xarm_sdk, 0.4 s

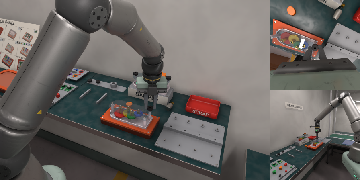R 322 -421 95, 0 0 -100, -14 -99 0, 23. Base. Camera -342 -247 601, 83 -14 -54, -16 -99 0
arm.set_servo_cartesian([321.7, -420.6, 94.6, -180.0, -0.1, -7.8])
arm.set_gripper_position(175)
base.move(0.0, 0.0, 0.0)

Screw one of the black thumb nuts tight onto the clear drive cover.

arm.set_servo_cartesian([322.1, -421.1, 94.1, -180.0, -0.1, -59.2])
arm.set_gripper_position(145)
base.move(0.1, 0.1, 0.0)
